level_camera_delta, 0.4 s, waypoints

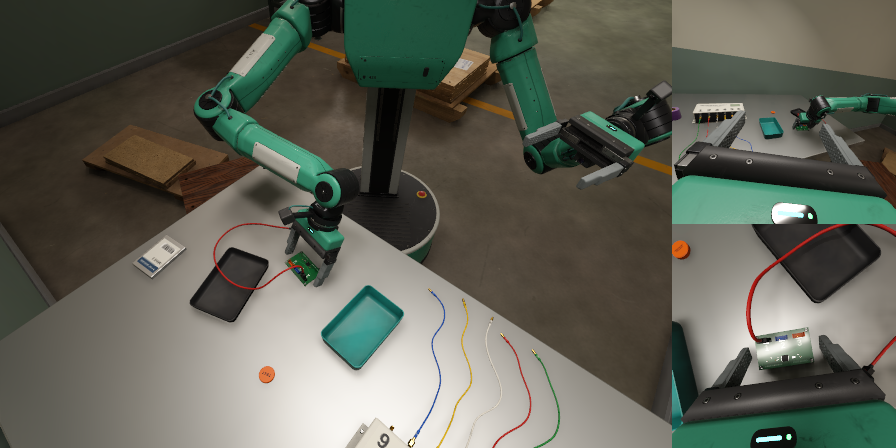R -77 668 424, -35 89 -28, -63 -1 77, 100. L 374 391 458, -91 7 -41, -41 1 91, 110. Camera 683, -1 78 63, 100 1 0

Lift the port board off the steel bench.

R501500500500500500439 L457508503497509491434
